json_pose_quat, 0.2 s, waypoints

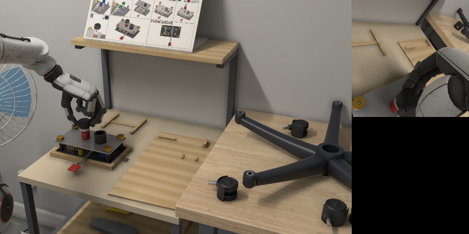R 559 70 126, 0 1 -100, 61 -79 -1, 38, tips 22 37 176, 34 96 178, 9 96 177, -15 61 79, -32 60 72. Base. Camera -494 -786 785, 81 39 -44, 43 -90 1
{"arm": {"position": [0.559, 0.070, 0.126], "rotation": [0.004, -0.947, -0.321, -0.003], "gripper": 0.038, "thumb": [0.022, 0.037, 0.176], "index": [0.034, 0.096, 0.178], "middle": [0.009, 0.096, 0.177], "ring": [-0.015, 0.061, 0.079], "little": [-0.032, 0.060, 0.072]}, "base": [0.000, 0.000, 0.000]}

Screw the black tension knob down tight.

{"arm": {"position": [0.559, 0.070, 0.124], "rotation": [0.003, -0.986, -0.164, 0.002], "gripper": 0.023, "thumb": [0.023, 0.046, 0.174], "index": [0.033, 0.091, 0.177], "middle": [0.009, 0.093, 0.176], "little": [-0.031, 0.060, 0.072]}}
